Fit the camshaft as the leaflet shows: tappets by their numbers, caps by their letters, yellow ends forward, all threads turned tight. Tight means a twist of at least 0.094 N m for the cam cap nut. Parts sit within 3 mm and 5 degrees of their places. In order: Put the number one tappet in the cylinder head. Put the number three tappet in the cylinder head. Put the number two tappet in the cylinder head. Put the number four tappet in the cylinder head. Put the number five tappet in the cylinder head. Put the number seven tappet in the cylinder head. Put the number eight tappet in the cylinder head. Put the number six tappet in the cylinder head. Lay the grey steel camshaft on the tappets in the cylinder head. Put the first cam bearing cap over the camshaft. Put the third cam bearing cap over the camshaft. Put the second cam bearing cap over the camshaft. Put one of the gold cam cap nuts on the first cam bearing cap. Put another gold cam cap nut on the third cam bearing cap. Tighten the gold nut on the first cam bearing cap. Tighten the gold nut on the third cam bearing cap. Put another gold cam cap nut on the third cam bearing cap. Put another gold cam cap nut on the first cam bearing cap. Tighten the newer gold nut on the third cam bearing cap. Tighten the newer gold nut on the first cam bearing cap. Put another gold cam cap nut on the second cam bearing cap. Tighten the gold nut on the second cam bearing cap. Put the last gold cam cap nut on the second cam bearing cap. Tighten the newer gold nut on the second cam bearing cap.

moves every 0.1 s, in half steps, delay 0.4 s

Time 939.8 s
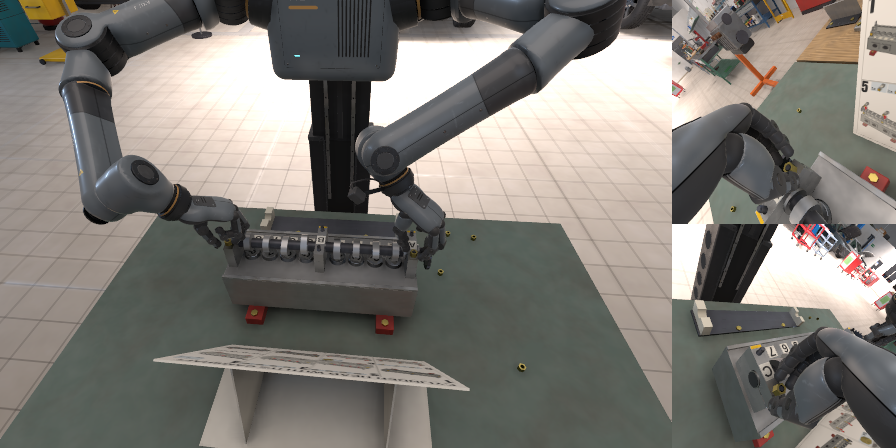C544 R441624374501600499581500559019t517529624i525565624m506564624r487541565e384546426 L539623363499600500407499538018t517470623i525435624m506436625r487460566e588529389

R501500498498392503500 L502500501500394500500
R501498498498392503500 L503500502499394502500
R500498500498394503500 L503500502497392501500
R500500500498394503500 L502500501498392499500
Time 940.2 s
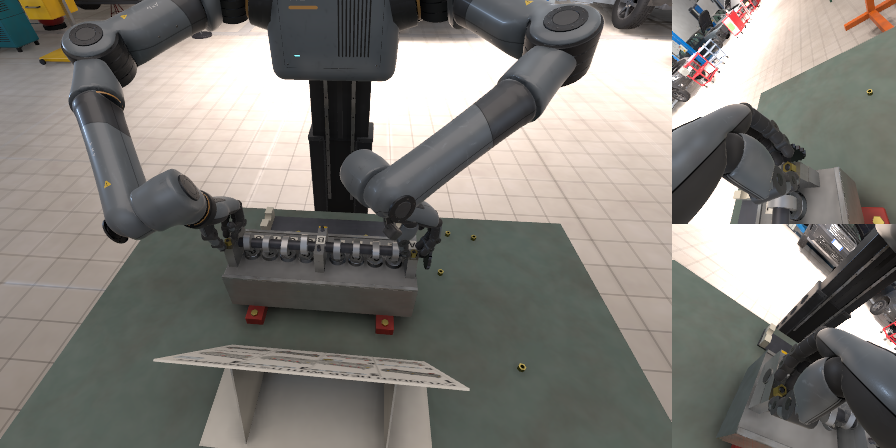C544 R441625374501600500513500599019t517529624i525565624m506564624r487540567e395546413 L539623363500600500410500457018t517470623i525436624m506436625r487460566e584539388

R502500501499394502500 L501500503500394500500
R502498501499394502500 L501500503499394502500
R502498501499396502500 L501502503497392501500
R502500501499396502500 L501500503497392501500
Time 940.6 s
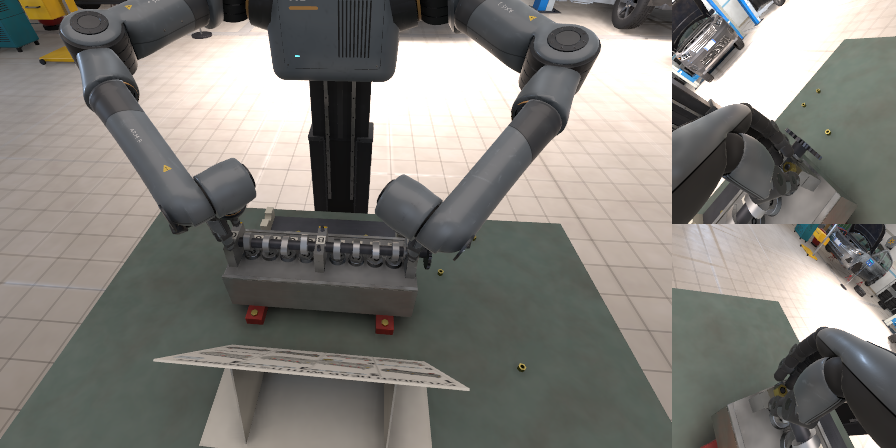C544 R441624373501600500437501578019t517529624i525565624m506564624r487540567e401539406 L539623363500600500470500405018t517470623i525436624m506436625r487460566e589546392

R502500501499394502500 L501500503499392502500
R501500503499394502500 L499502502499392502500
R501502503499396502500 L498504503498394499500
R501502503499398502500e460454544 L498502503498396499500e546460560
